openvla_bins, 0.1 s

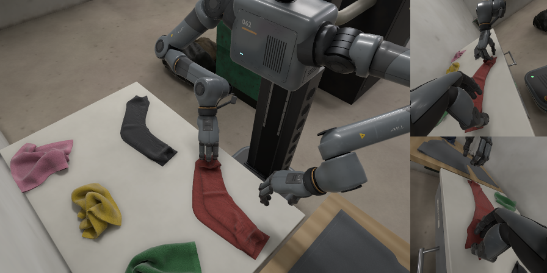R 24 55 1025, 1 69 73, -2 73 -69, 20, tips 17 31 122, 25 67 124, 6 69 124, -14 68 121. L 206 165 808, 0 67 74, 92 30 -26, 43, tips 16 -17 124, 26 -76 125, 6 -77 125, -15 -77 121. Base. Camera 953, 0 -67 -74

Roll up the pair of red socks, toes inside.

128 131 130 129 128 128 49 128 129 128 128 127 129 128 128 128 128 127 128 128 128 128 128 128 128 115 128 128 128 128 128 128 128 128 128 128 128 128 128 128 128
